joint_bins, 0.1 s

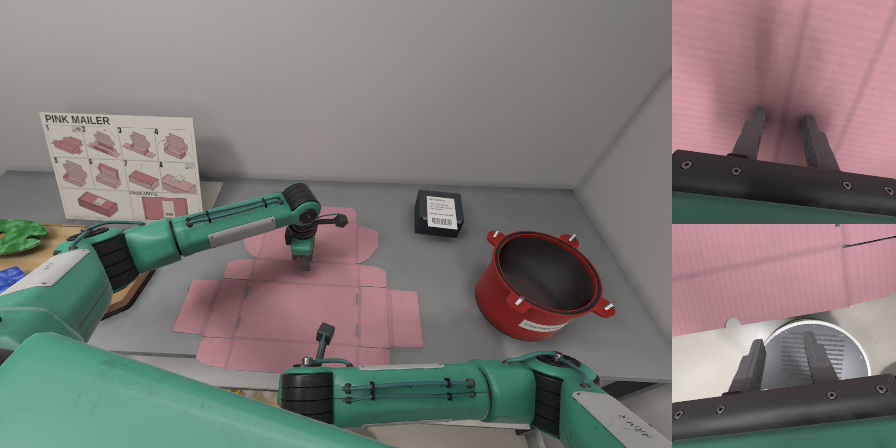R joints 42 4 -99 115 23 -101 95, 283 105 841, 31 7 -95, 22 -98 -1, 40. L joints 46 38 -67 90 57 -84 -31, 576 230 815, 0 0 -100, -98 -22 0, 39. Torso joints 733. Base. Head 16 49. Camera 128 23 1520, 63 18 -76, 27 -96 0

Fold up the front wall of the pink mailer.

126 128 125 120 123 136 128 93 128 128 128 128 128 128 128 90 128 128 128 128 128 128
